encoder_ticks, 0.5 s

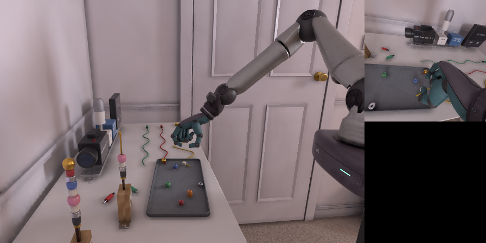R joints 84 58 53 107 -20 9 -10, 501 -230 68, 14 40 -91, 95 -33 0, 12, tips 17 28 107, 18 66 107, 6 43 75, -10 41 66, -22 39 59. Torso joints 626. Base. Camera 507 572 401, 1 -96 -28, -100 -1 0
3001,2713,2649,3261,1815,2149,1935,12,17,28,107,18,66,107,6,43,75,-10,41,66,-22,39,59,626,0,0,2048

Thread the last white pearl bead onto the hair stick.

3005,2763,2615,3257,1795,2113,1910,12,17,27,107,18,66,107,6,44,75,-10,41,66,-21,39,59,626,0,0,2048
